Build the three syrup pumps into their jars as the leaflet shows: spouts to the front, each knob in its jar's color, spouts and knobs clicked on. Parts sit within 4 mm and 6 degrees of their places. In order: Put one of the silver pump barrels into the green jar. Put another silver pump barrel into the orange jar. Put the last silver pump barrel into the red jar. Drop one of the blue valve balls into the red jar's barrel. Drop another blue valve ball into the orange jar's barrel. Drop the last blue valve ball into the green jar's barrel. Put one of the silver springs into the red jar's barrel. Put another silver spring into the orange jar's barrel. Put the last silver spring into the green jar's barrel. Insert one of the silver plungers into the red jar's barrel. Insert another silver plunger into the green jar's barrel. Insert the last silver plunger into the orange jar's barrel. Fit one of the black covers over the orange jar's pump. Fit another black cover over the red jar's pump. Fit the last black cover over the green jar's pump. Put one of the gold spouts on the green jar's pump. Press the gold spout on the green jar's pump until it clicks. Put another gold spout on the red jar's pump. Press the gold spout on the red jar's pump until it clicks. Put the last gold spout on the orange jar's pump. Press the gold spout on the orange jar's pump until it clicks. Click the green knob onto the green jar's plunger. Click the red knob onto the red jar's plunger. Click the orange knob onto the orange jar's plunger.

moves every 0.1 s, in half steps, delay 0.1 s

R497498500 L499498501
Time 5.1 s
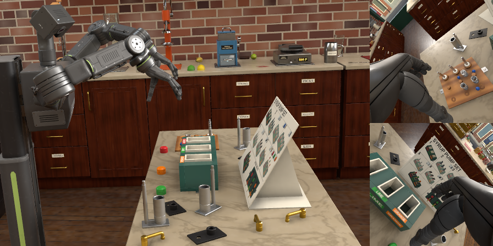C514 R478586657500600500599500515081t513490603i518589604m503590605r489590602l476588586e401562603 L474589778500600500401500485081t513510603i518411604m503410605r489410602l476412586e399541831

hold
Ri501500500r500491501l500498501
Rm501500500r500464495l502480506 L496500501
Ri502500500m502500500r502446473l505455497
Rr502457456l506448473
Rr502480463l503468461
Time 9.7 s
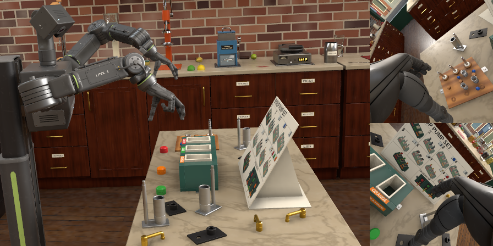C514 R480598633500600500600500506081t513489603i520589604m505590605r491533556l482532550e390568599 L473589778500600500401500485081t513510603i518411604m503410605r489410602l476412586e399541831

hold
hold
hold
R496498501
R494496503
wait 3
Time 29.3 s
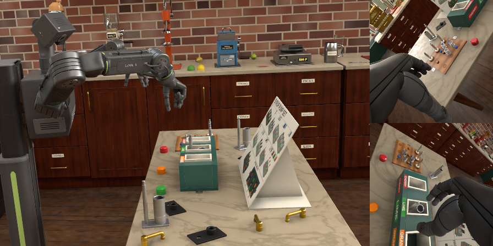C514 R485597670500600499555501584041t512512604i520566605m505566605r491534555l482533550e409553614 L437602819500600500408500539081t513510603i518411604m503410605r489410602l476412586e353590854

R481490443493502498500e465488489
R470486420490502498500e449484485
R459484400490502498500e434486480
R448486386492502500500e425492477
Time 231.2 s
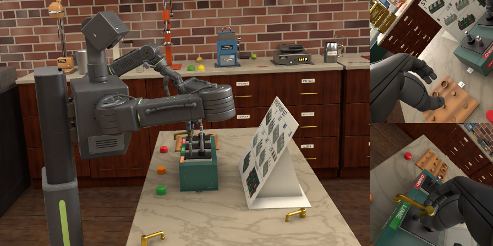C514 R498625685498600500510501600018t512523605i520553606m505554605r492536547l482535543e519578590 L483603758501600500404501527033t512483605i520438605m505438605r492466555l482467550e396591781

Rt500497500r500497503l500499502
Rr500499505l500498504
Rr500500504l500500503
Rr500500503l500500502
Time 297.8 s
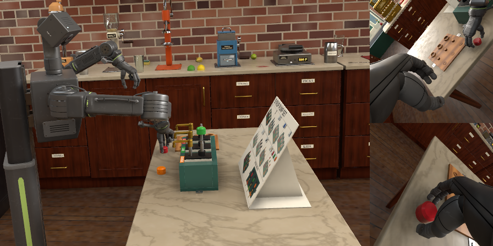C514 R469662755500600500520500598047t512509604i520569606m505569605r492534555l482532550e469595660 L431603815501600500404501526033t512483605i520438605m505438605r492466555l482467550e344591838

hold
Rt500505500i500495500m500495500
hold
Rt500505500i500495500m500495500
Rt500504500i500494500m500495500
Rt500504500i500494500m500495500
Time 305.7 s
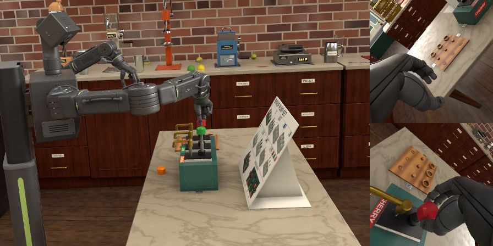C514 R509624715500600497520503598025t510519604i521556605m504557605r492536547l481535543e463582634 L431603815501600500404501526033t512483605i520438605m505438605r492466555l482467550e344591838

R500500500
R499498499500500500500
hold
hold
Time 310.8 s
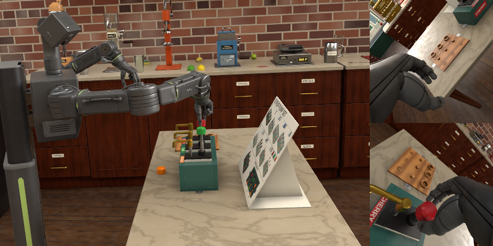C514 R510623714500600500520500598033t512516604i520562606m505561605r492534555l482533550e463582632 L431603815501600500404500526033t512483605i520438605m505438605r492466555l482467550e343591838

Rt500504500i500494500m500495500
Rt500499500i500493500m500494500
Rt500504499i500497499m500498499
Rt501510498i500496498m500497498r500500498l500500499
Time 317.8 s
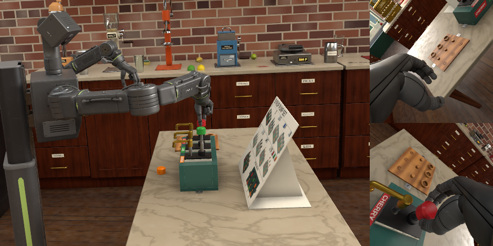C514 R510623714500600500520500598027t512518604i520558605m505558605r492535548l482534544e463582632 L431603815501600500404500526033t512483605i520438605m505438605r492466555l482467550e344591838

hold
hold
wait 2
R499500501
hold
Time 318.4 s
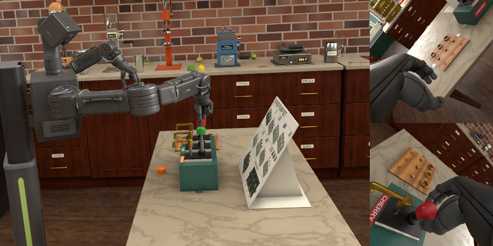C514 R510623714500600500520500598027t512518604i520558605m505558605r492535547l482535543e463582632 L431603815500600500404500526033t512483605i520438605m505438605r492466555l482467550e344591838

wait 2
Rt501510498i499495499m500495499r500501500
Rt500503500i500498500m500498500r500501500
Rt500499500i500501500m500501500r500499500
Rt500499500i500501500m500501500r500499500
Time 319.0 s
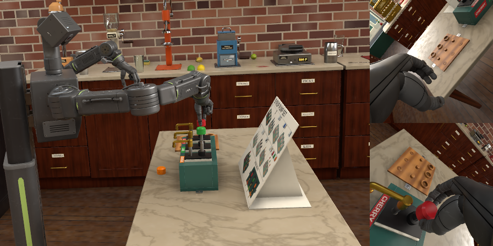C514 R510623714500600500520500598028t512518604i520559605m505559605r492536547l482535543e463582632 L431603815501600500404500526033t512483605i520438605m505438605r492466555l482467550e344591838

Rt500499500i500502500m500502500
Rt500498500i500503500m500503500
Rt500494500i500507500m500507500r500500501l500500501
Rt501493500i500508500m500508500r500498502
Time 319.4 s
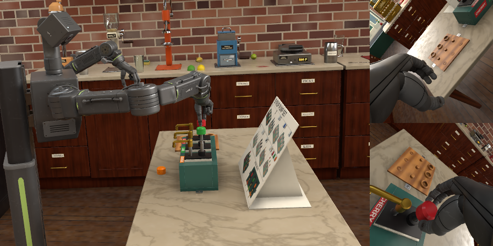C514 R510624714500600500520500598032t512516604i520561605m505561605r492535547l482535543e463582632 L431603815500600500404500526033t512483605i520438605m505438605r492466555l482467550e343591838

Rt501495500r500499505l501498504
Rr500499504l501497504
Rl501498504
Rr500500502l500500503
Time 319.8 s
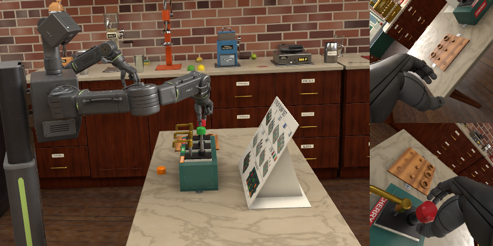C514 R510624714500600500520500598046t513510604i520569605m505569605r492534551l482533546e463582632 L431603815501600500404500526033t512483605i520438605m505438605r492466555l482467550e343591838

hold
Rr500500502l500500502
hold
Rr500500502
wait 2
R497476497
R493456496
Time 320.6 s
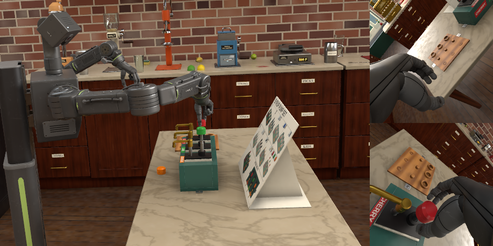C514 R510624714500600500520500598047t513509604i520569605m505569605r492534555l482533550e463582632 L431603815500600500404500526033t512483605i520438605m505438605r492466555l482467550e343591838

R471442481500504500500
R441448465500508500500
R412470446500512500500e453484417
R392496432500514500500e441494404
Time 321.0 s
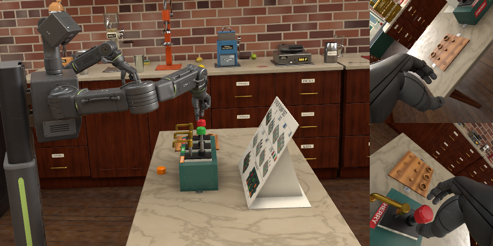C514 R504615711500600500522500598047t513509604i520569605m505569605r492534555l482533550e459578625 L431603815500600500404500526033t512483605i520438605m505438605r492466555l482467550e343591838

R381516426501514501500e430504398
R377524424501514501500
R378528426500514503500
R384532429500514503500
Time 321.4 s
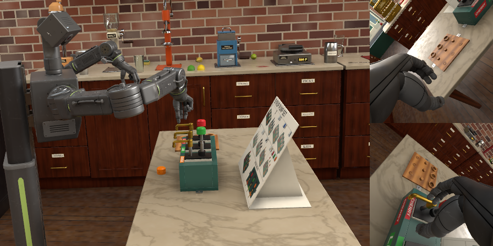C514 R486617700501600500530499595047t513509604i520569605m505569605r492534555l482533550e446580608 L431603815500600500404500526033t512483605i520438605m505438605r492466555l482467550e344591838

R406550443500512503500
R433570459
R462586478
R482592490
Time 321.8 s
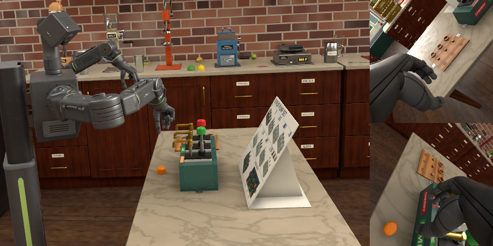C514 R472624691501600501536499593047t513509604i520569605m505569605r492534555l482533550e437584600 L431603815501600500404501526033t512483605i520438605m505438605r492466555l482467550e344591838

R492594497
R496590499
R497580500
R499564499e510510504
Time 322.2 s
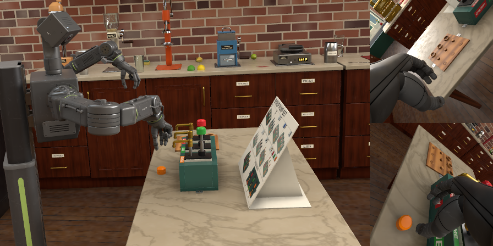C514 R470640690500600500536500593047t513509604i520569605m505569605r492534555l482533550e436588599 L431603815500600500404500526033t512483605i520438605m505438605r492466555l482467550e344591838

R499540499
hold
hold
hold
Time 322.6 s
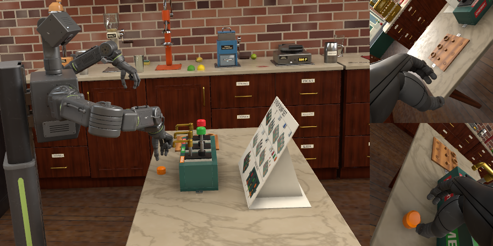C514 R470648690500600500536500593047t513509604i520569605m505569605r492534555l482533550e437589600 L431603815500600500404500526033t512483605i520438605m505438605r492466555l482467550e344591838

hold
R499516499
R497534497
R499554496499502499500
R499562496
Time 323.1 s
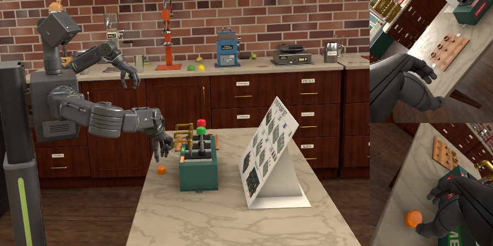C514 R470650690500600500536500593047t513509604i520569605m505569605r492534555l482533550e437590600 L431603815501600500404500526033t512483605i520438605m505438605r492466555l482467550e344591838

R499560499
R499550499500500500500
R499530499
hold
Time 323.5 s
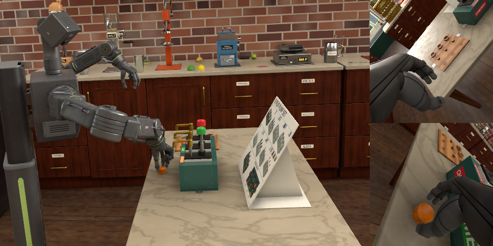C514 R470660690500600500537500593047t513509604i520569605m505569605r492534555l482533550e439593601 L431603815500600500404500526033t512483605i520438605m505438605r492466555l482467550e344591838

hold
hold
R499500499
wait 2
Rt500503500i500497500m500497500
Rt500506500i500495500m500495500
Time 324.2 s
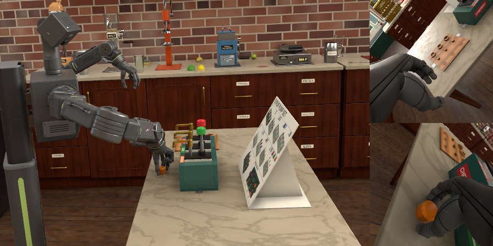C514 R470662690500600500537500593047t513510604i520569605m505569605r492534555l482533550e439594601 L431603815500600500404500526033t512483605i520438605m505438605r492466555l482467550e344591838

Rm500495500
Rt500504500i500495500m500495500
Rt500504500i500494500m500495500
Ri500494500m500495500
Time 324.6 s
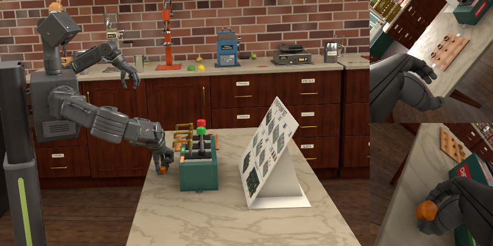C514 R470662690500600500537500593035t513515604i520563606m505563605r492534555l482533550e439594601 L431603815500600500404500526033t512483605i520438605m505438605r492466555l482467550e344591838

Rt500504500i500494500m500495500
Rt500499500i500499500m500495500
Rm500494500
Rt500505499i499496499m500498499
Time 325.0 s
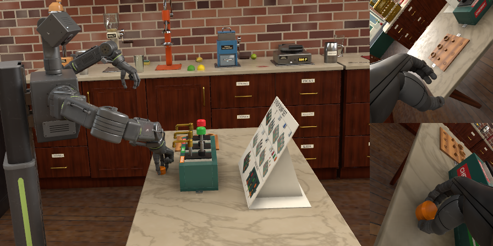C514 R470662690500600500537500593030t513515605i520559606m505558606r492534555l482533550e439594601 L431603815500600500404500526033t512483605i520438605m505438605r492466555l482467550e344591838

Rt500511498i499494498m500498498r500500498l500500498
Rt500510499i499495499m500499499
Rm500498499r500500497l501500498
Rt501509499m500497499l501501498
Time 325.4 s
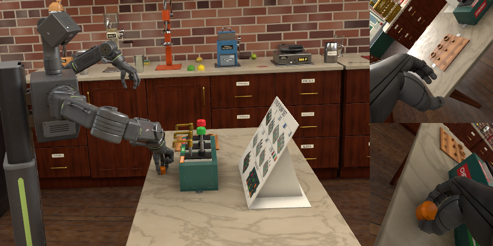C514 R470662690500600500537500593029t512517604i520558605m505558605r492534554l482533548e439594601 L431603815500600500404500526033t512483605i520438605m505438605r492466555l482467550e344591838

Ri499495499r500500498
Rr500500498l500500498
Ri499494499m500496499r500500498l500500498
Rt501510499r500500498
Rt501510498r500500498l500500498
R499488499r499501498
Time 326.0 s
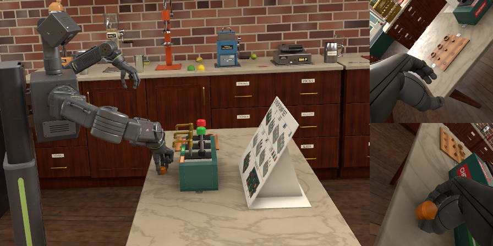C514 R470662690500600500537500593028t512517605i520558606m505557605r492534550l482533545e439594601 L431603815500600500404500526033t512483605i520438605m505438605r492466555l482467550e344591838

R497468500l500501498
R497438500t501511498m500496498
R497406500i500493498r500501499
R499382499m500495498l500501499
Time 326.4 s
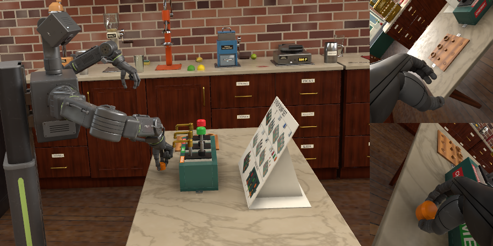C514 R470656690500600500537500593028t512517604i520558606m505557605r491534548l482534543e438592601 L431603815500600500404500526033t512483605i520438605m505438605r492466555l482467550e344591838

R499366499t502512497i499493498r500501499
R503362497r500501499
R507360493e493460498
R524372479t501512498
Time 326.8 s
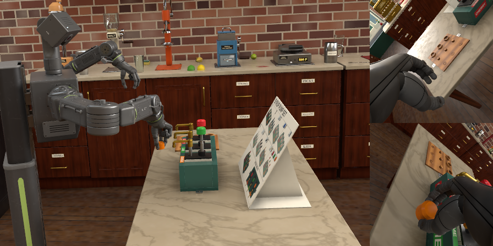C514 R470635689501600500537500593028t513517604i520558605m505557605r492536547l482535542e435588598 L431603815500600500404500526033t512483605i520438605m505438605r492466555l482467550e344591838

R549390458
R572418439
R592446425
R602468416
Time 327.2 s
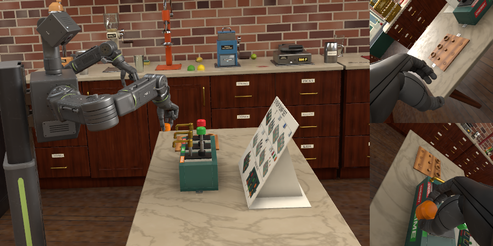C514 R479617683500600500537500593028t513517604i520558605m505557605r492536547l482535542e434583598 L431603815501600500404501526033t512483605i520438605m505438605r492466555l482467550e344591838

R608482413
R606486414
R603488417
R589490425499500499500
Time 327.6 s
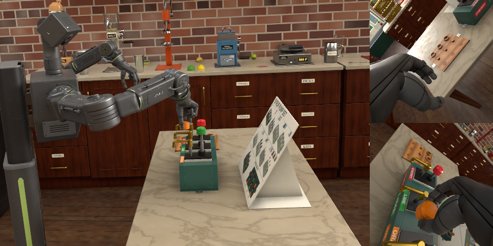C514 R496614669500600500536500593028t513517604i520558605m505557605r492536547l482535542e435583598 L431603815501600500404500526033t512483605i520438605m505438605r492466555l482467550e344591838

R570494440
R546496461
R524498479
hold
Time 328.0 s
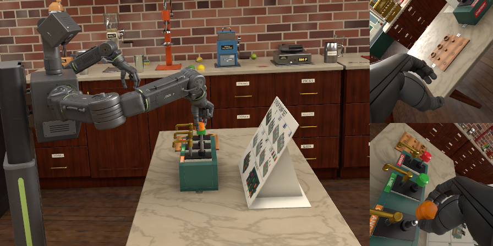C514 R508613659500600500536500593028t513517604i520558605m505557605r492536547l482535542e438583601 L431603815501600500404500526033t512483605i520438605m505438605r492466555l482467550e344591838

hold
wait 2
R497504500
R499508499
R499512499500500503500e503494503
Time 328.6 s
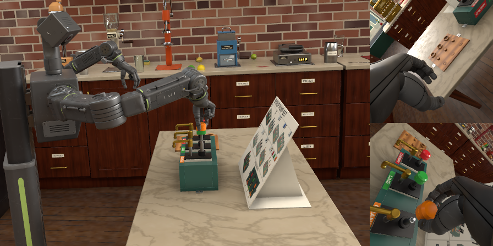C514 R509613659500600500536500593028t513517604i520558605m505557605r492536547l482535542e439583601 L431603815500600500404500526033t512483605i520438605m505438605r492466555l482467550e344591838

R500512497
R500512497t500512497m500496499
R500514497
R499514499501500501500
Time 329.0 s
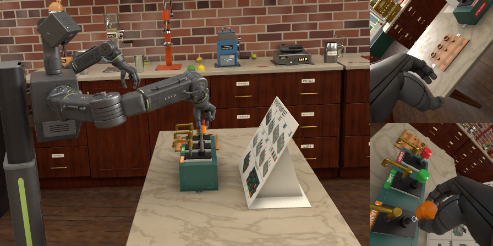C514 R509615658499600500536501593028t513517604i520558605m505557605r492536547l482535542e439582601 L431603815500600500404500526033t512483605i520438605m505438605r492466555l482467550e344591838

R497514497500500503500
R497514497
R499514499500500503500
R499514499
